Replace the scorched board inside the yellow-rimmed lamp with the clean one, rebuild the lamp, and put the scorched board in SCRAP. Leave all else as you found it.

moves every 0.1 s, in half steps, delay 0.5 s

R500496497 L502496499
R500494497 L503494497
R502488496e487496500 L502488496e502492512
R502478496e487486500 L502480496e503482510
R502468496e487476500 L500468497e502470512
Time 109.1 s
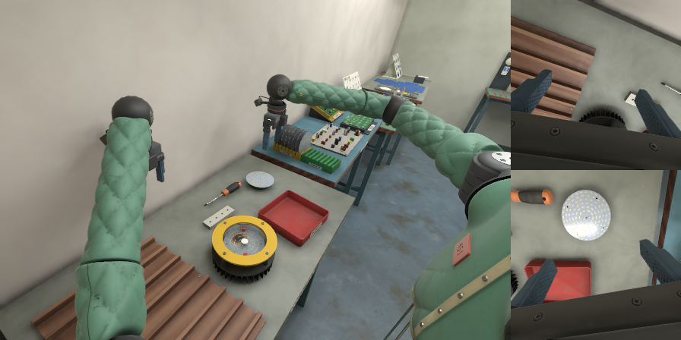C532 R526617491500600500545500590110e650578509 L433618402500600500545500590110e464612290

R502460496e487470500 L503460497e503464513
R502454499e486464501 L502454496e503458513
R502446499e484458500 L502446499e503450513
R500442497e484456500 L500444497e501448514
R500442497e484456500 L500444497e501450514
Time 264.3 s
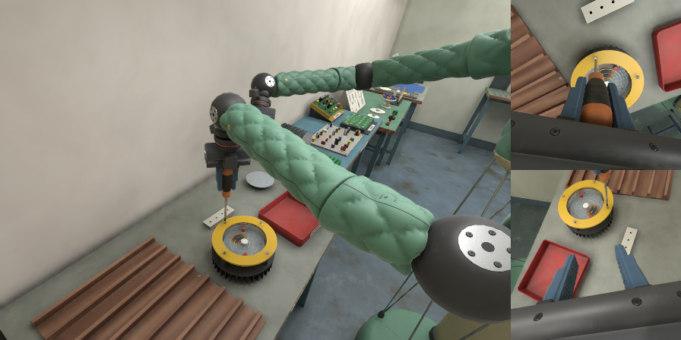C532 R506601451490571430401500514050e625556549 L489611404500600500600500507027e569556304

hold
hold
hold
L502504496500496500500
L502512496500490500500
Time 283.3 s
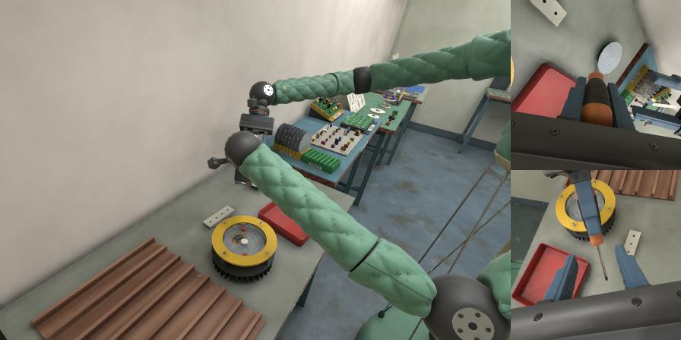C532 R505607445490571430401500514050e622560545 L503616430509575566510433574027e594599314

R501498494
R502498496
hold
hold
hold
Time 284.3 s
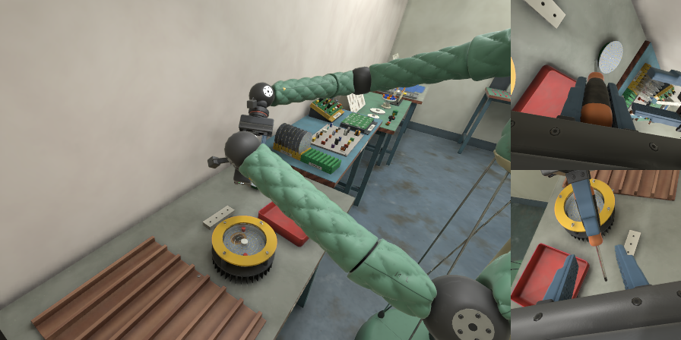C532 R505607445490571430401500514050e622560545 L503616431509575566510434574027e595599314

R501518476
R502506490
hold
R502496499
R502496499501500502494
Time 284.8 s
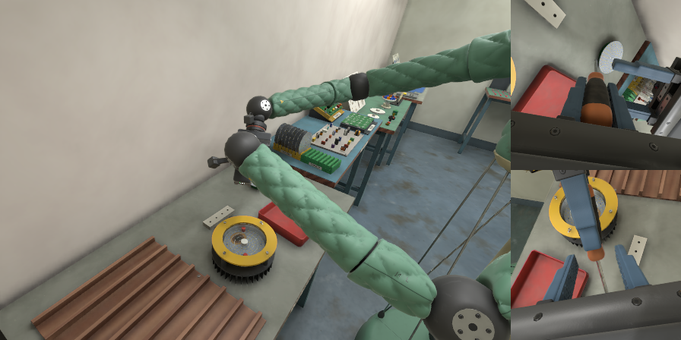C532 R504619433490571430401501514050e617566537 L503616430509575566510434574027e595599314

hold
R502496499500500500494
hold
R503496497500500500494
hold
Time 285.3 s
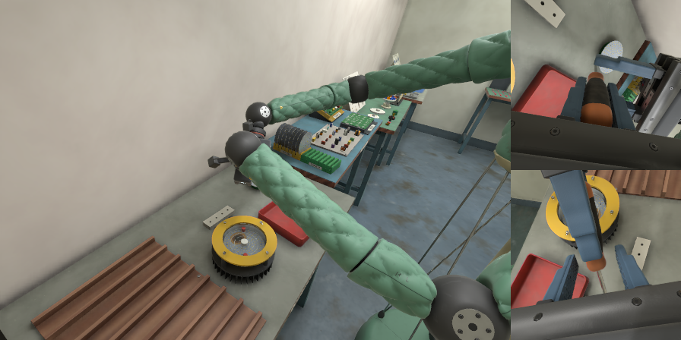C532 R504621432490571430401500515050e617567537 L503616431509575566510434574027e595599314

R503496497500500500494
hold
R502498499500500500494
hold
hold
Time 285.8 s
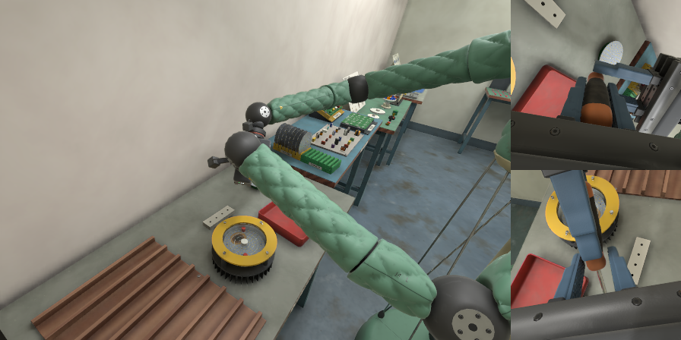C532 R504621432490571430401500514032e617567537 L503616431509575566510434574027e595599314

hold
R502496499501500502494
hold
hold
R502496496500500500500 L503496497500502500528
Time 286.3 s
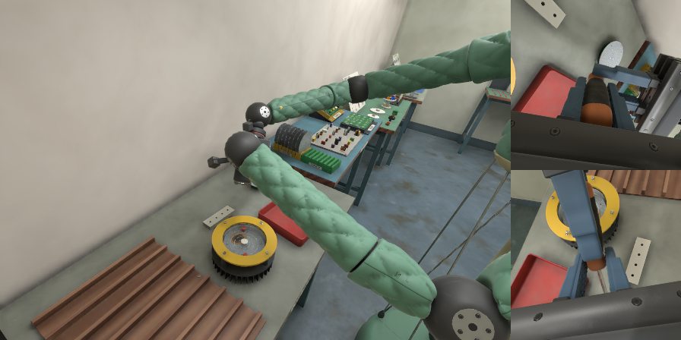C532 R504621432490571430401500514024e617567537 L503616431509575566510434574027e595599314

hold
hold
R502496499
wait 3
L498462468
L494428438
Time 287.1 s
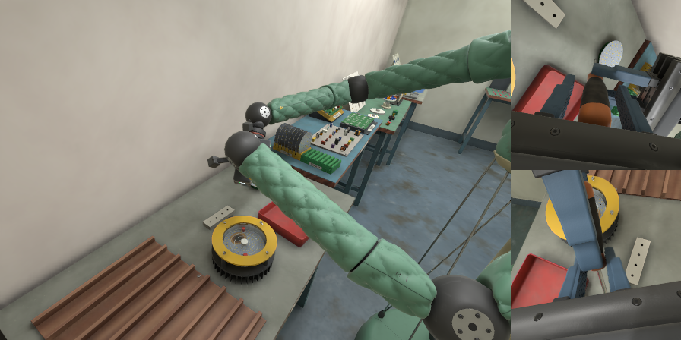C532 R504621432490571430401500514024e617567537 L503616431509575566511434574055e594599314

L494416420497500505500
R502498499501498502500 L505436424493504511497
R498506510510490502500 L518472439488508520500
R493518523518480506500 L528504455483510527500
R490522529522472508500 L534524465481512531500
R490526529525472508500 L532526466481512531495
R489522527525472508500 L533526468481512531500
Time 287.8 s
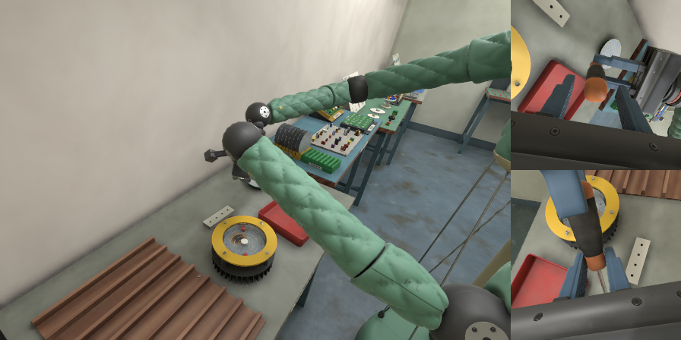C532 R504621431490571430401500514024e617567537 L502604419508576564513435575055e593595303

R490524529525472508500 L535524467481510531500
R488522530523472510500 L536524465481510531500
R490524529525474508500 L535524467481512531495
R488522530525474508500 L533524468481512531500
R488522530525472508500 L532524466480512532500e514494460
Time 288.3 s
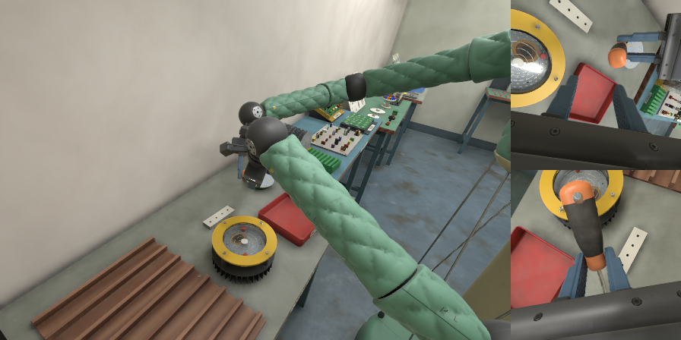C532 R501627438498581442400493494024e610564533 L509607408493585552534453582047e598595290

R486522530523472510500 L532524466480512532500e516494459
R487522529525472508500 L533522468480512532495
R487522529523474507500 L533522468481510531500
R486518530523472507500 L533522468481510531500
R487522531523472510500 L533522468481512531500
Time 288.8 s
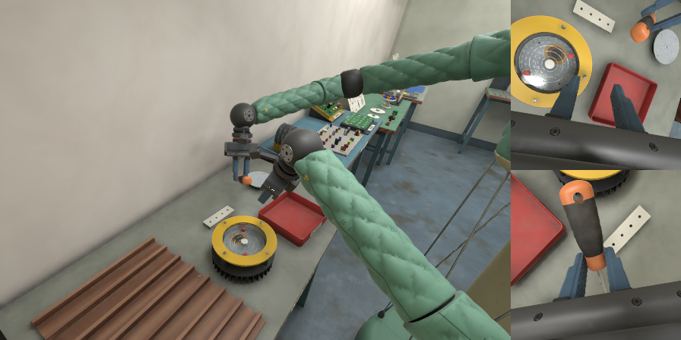C532 R497634446504592461406490467024e604560529 L518614400472588538552481583042e604596277

R486520530523472510500 L533522468481512531496
R485520533525474508500 L534520469481510531500
R486520530523468510500 L534520469480510532497
R491510518513438507500 L534520469480512532500
R498500504505408503500 L533520471478514530500
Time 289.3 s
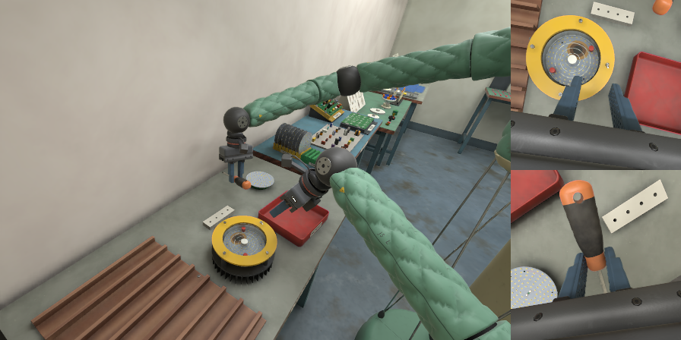C532 R493641454505598482419494442024e599556525 L526620392451583526562512578037e611596265

R502496499501394502500 L520510481466528525500
R503496497498392501500 L509502492453544518500e459448482
R502496499498390501500 L499496498444552514500e440432487
R502496499500388500500 L499498498443554513500
R502496499500392500500 L502498499443552513500
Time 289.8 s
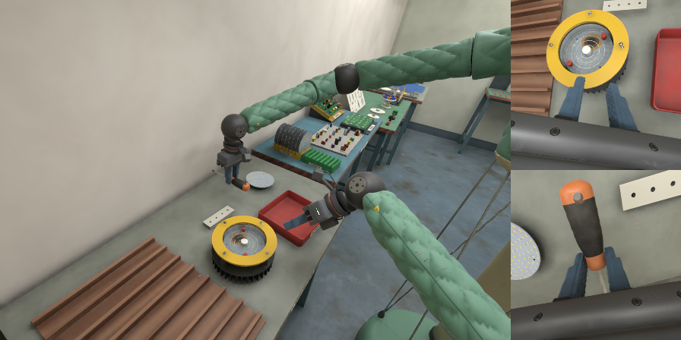C532 R489646461501600499449500414024e595554522 L534626384431570518561543566030e619596256

R502498499500398500500 L504498499447548514500
R498514504500436500500 L502508499471530521500
R491534508500476500500 L497518500494510528500
R486546509500496500500 L497526500505500532500e525536505
R485546510 L496522501509500534500e526536507
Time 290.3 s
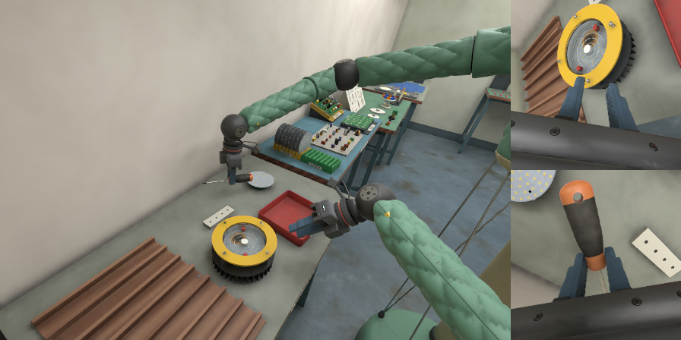C532 R490646461501600500544499410024e594550522 L536627383428567517569572512030e608582252

R486546511 L496522501509500534500e529538507
R488544510 L497522500508500535500e532542510
R493536508 L498520501508500535500e530542514
R500524500 L500520500509500534500e527540517
R502510499 L500522500509500534500e525538521
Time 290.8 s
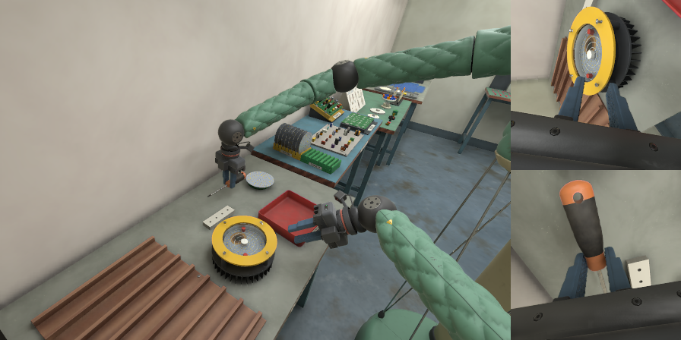C532 R487654463501600500575499434024e592554517 L535632383417552519551585488030e611584251

L497522500509500534500e522536524
L491528502508500532500e515534531
L487534503507500528500e508532535
L493524503504500517500
hold
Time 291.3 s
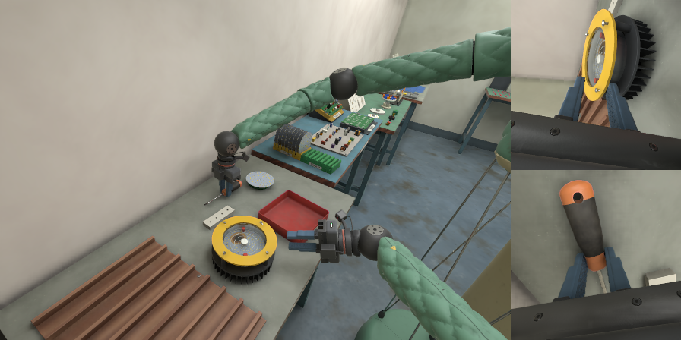C532 R485664464501600500575499434024e591559513 L534638383405523522522597495030e619595254

L502496499
hold
hold
hold
R503494500
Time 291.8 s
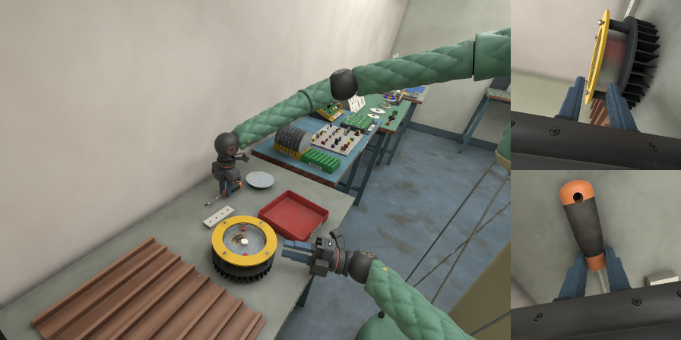C532 R484664464501600500575499433024e591558513 L531645384403500523500600500030e622601259

hold
R503494500
hold
hold
R503496500500500500526
hold
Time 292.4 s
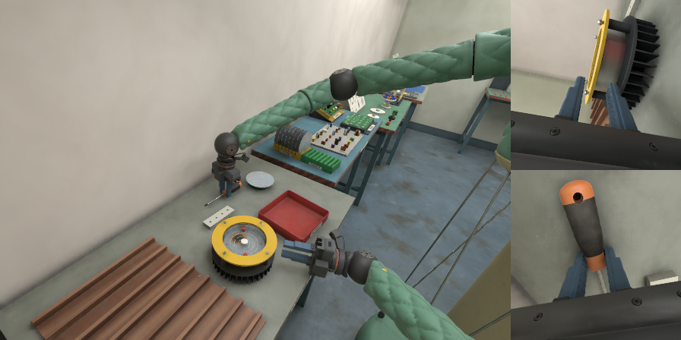C532 R485664465501600500575499433024e591558513 L531645384403500523500600500030e622601259

hold
hold
R502496499
hold
hold
R502468499
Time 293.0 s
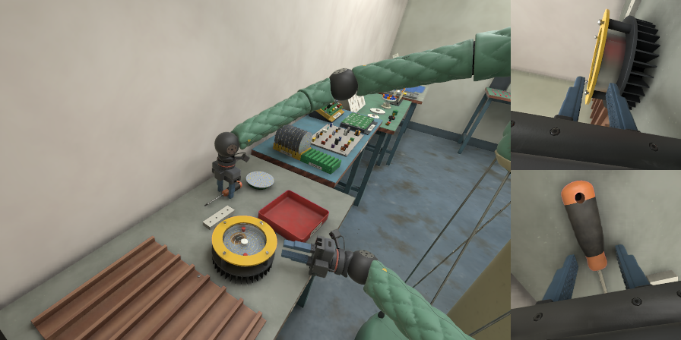C532 R485664465501600500575499433050e591558513 L531645384403500523501600500030e622601259

R502440499
R503410500
R506400495500500500497
R507394487500504497500
R516404472504510492500
R523430453507520487497e469472471
R531460434509526482493
R536484424510530481500
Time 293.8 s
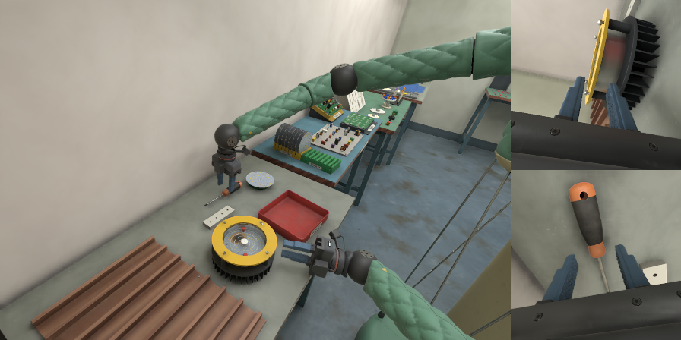C532 R485651465501600500575499433050e592551519 L531645384403500523500600500030e622601259

R536494424510530481496
R538498426510530481500
R539498424509530480496
R539500427509530480500
R538500426510530481496
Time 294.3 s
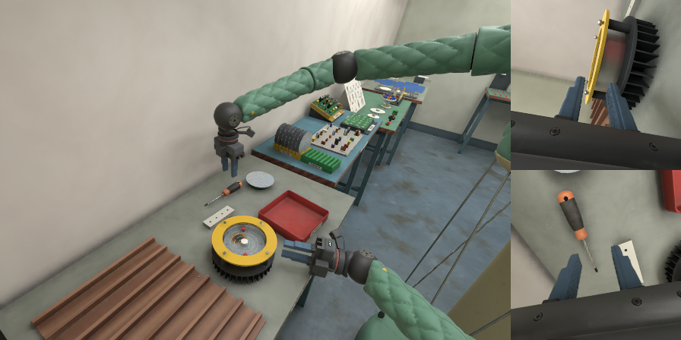C532 R490634454511599504563496423040e587544516 L531645384403500523500600500030e622601259

R538500426510528481500
R538500423509528480496
R538500423509530480500
R541502420509528482500
R549510417507520489500
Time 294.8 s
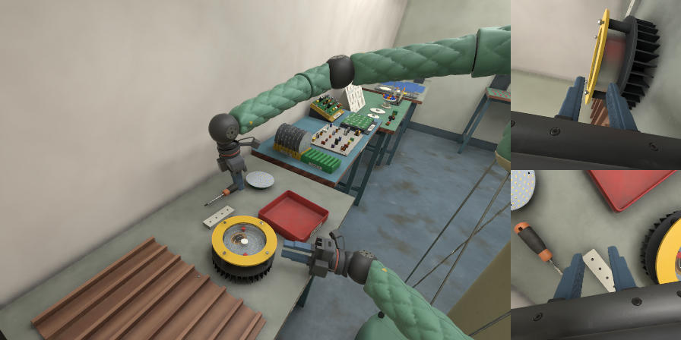C532 R499634435529595507539495408028e581547503 L531645384403500523500600500030e622601259

R551516420503512495500
R535512448
R515504483
R503498500
hold
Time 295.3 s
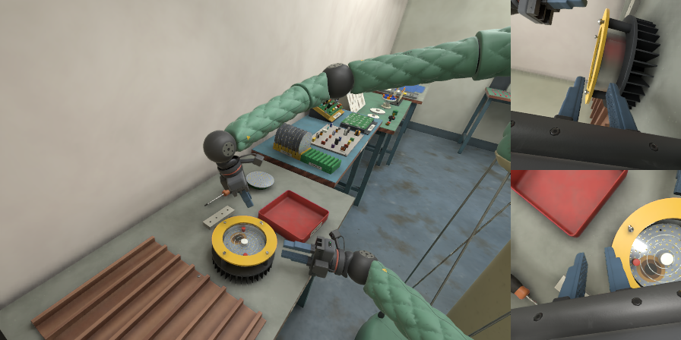C532 R509635414546588506514499401024e578553490 L531645383403501523501600500030e622601259

hold
hold
hold
R503498503
hold
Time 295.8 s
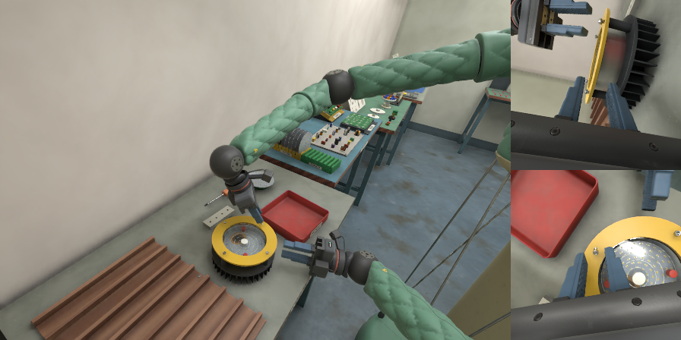C532 R515638405548588505510500401024e578555487 L531645383403500523501600500030e622601259

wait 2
R508508504
R514516504
R514516504
R508508501
R508508501
R508506501
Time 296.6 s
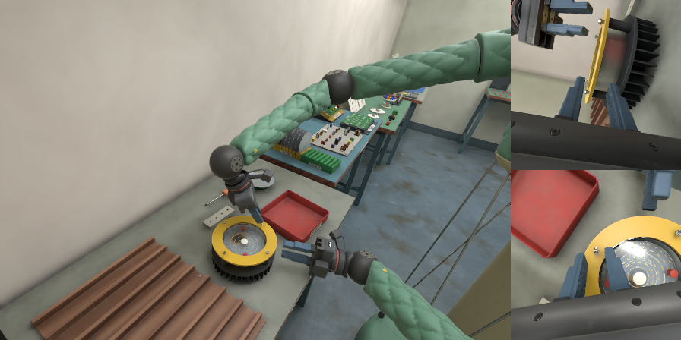C532 R515638405548588505510500401024e578556487 L531645383403500523501600500030e622601259

hold
hold
R501498502500500500497
hold
hold
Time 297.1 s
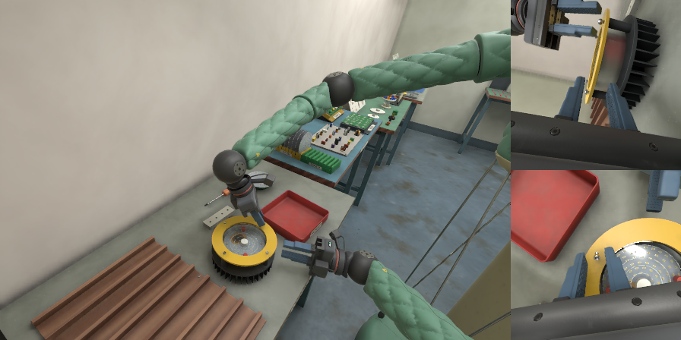C532 R517642406548588505510500401024e579558488 L531645383403500523501600500030e622601259

R503496500500500500497
hold
R503496500500500500497
hold
R503498503500500500497
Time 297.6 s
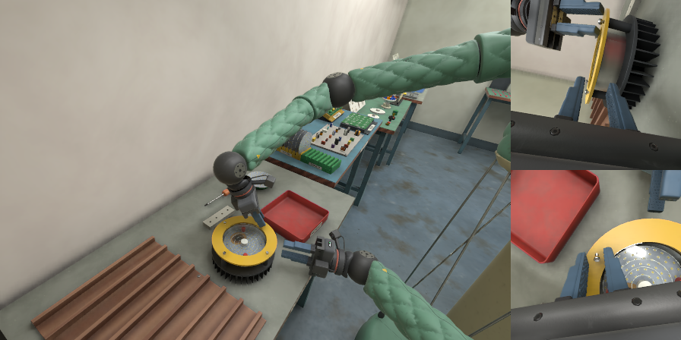C532 R517642406548588505510500401021e579558488 L531645383403500523501600500030e622601259

hold
R501498502500500500497
R503496500
R503496500500500500497
hold
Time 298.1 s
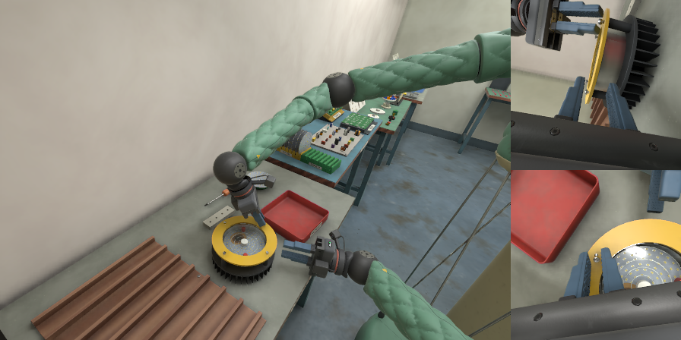C532 R517642406548587505510500401012e579558488 L531645383403500523501600500030e622601259

hold
hold
hold
R498492501
R496486501
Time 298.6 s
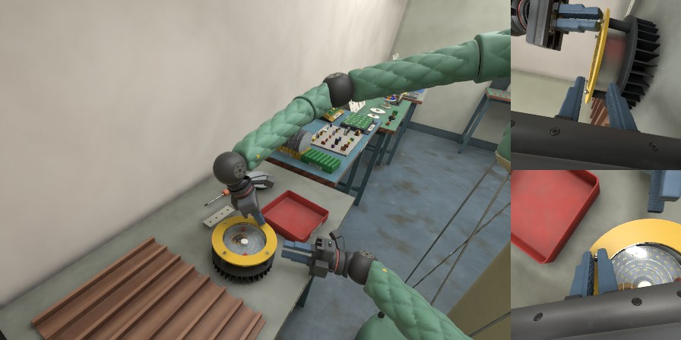C532 R517642406548587505510500401007e579558488 L531645383403500523501600500030e622601259

R496482501
R496482501500500503500
R501488502499500514500
R507494502496500527500
R508498504496500534500
R508496504496500534500
R508496501496500534500
R508496501495500535500
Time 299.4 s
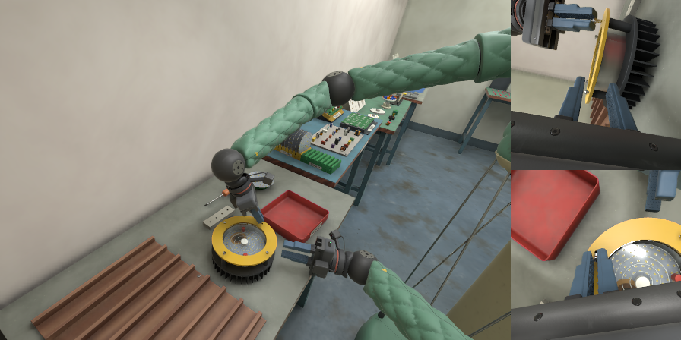C532 R516639406547588505510500401007e579556489 L531645383403500523501600500030e622601259

R508496501495500535500
R507496502497500531500
R506496501498500520500
R504496499499500508500
hold
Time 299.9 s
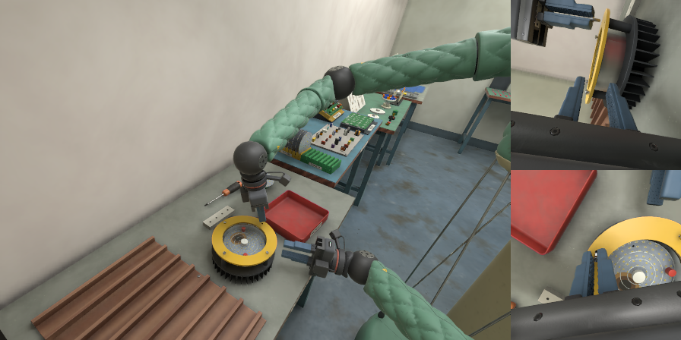C532 R517639406519598502511500401007e584554503 L531645383403500523500600500030e622601259

hold
R503504500498500504500
R503510500498500507500
R504510502498500507500
R501506502
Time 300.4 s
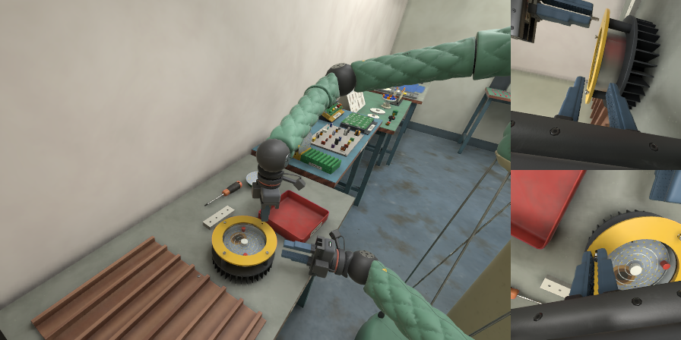C532 R518639406500600500511500401007e586553509 L531645383403500523500600500030e622601259

R501506502
R503506500
R503506500
R503504500
hold
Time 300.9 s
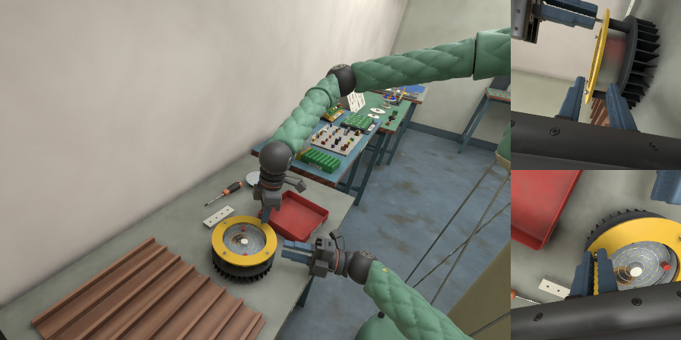C532 R518641406496600498511499401007e588555510 L531645384403500523500600500030e622601259

hold
hold
hold
R501496502500500500513
hold
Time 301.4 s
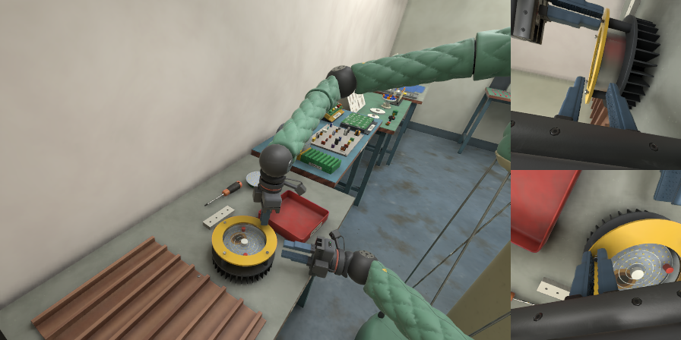C532 R518643406496600498511499401007e588556509 L531645383403501523501600500030e622601259

hold
hold
hold
hold
hold
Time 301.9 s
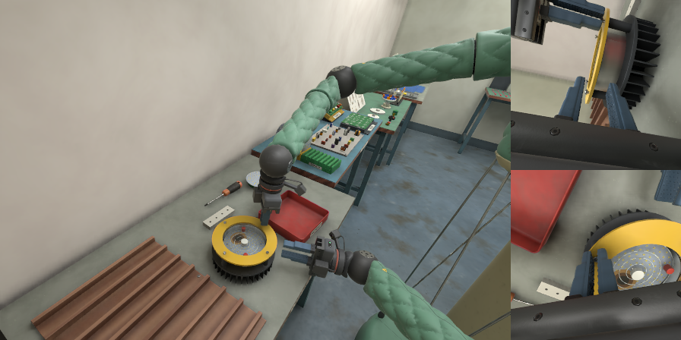C532 R518643406496600499511499401020e588556509 L531645383403500523500600500030e622601259

hold
R503498497
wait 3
R503474500
R502450506500498500500
R497436528500488500500
R494440553502476499500
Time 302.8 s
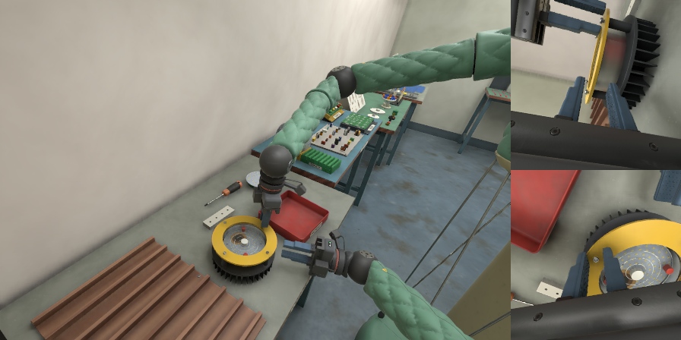C532 R518643406496600498511499401020e588556509 L531645383403500523501600500030e622601259

R489452576502468499500
R488470584502464499500
R488478590502460499500e518468542
R489478588500460497500
R488476590502460496500
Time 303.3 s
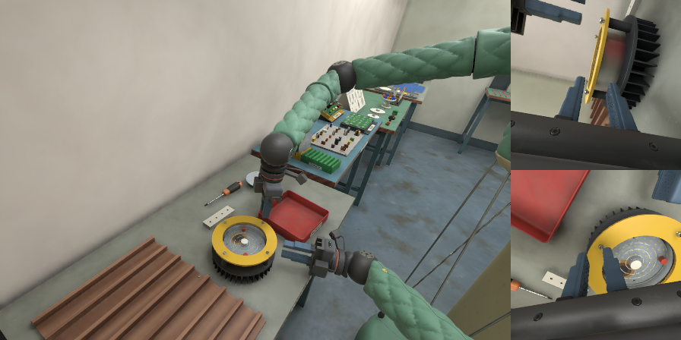C532 R518632411497600499519499402020e589549515 L531645383403500523500600500030e622601259

R488478587503462497500
R488476587502462499500
R489478581502462499500
R493484552502476499500
hold
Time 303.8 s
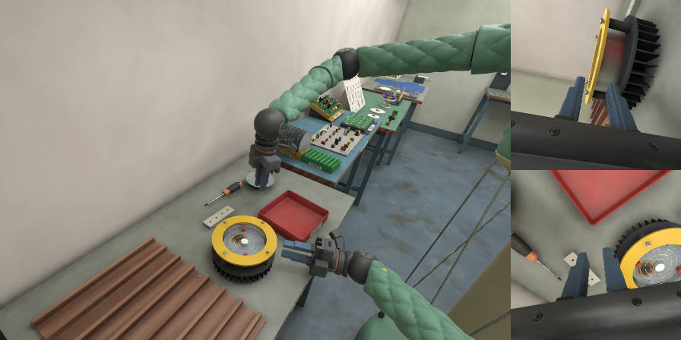C532 R514626434499600499552499415020e595541528 L531645384403501523501600500030e622600259

hold
R502498496500500500500
hold
hold
hold
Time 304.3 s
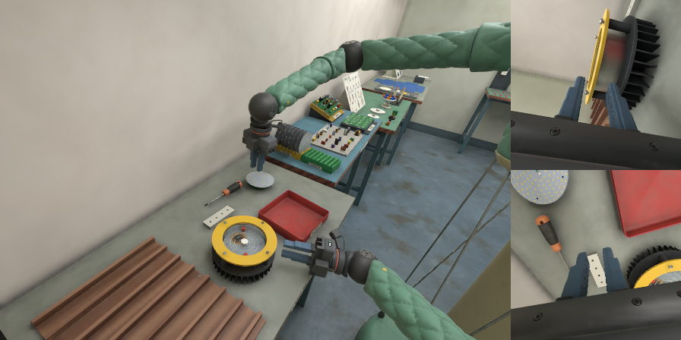C532 R511622450500600500571500430020e600536536 L531645384403500523500600500030e622600259

hold
R502496496
hold
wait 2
L472498507
L444498514500500503500
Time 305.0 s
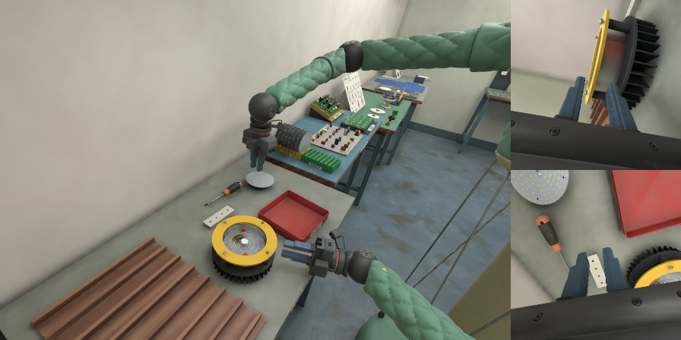C532 R511623450500600500571499430020e600536536 L531645384403500523500600500030e622600259

R502496499 L444498514
L467500506500500500500
L487496503
hold
hold
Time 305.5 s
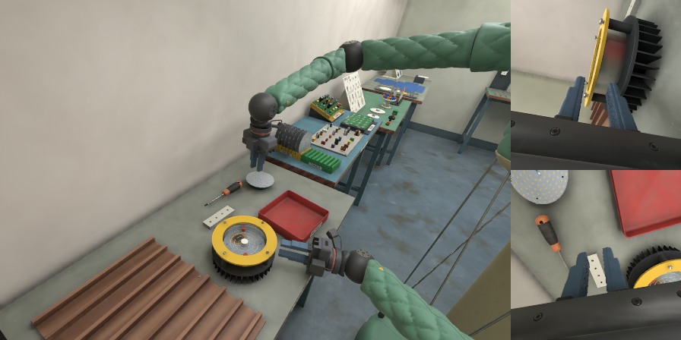C532 R511622450500600500571499430020e600536536 L525645385403500523500600500030e620601262

L503498497500500500470
L502498499e488496507
hold
hold
hold
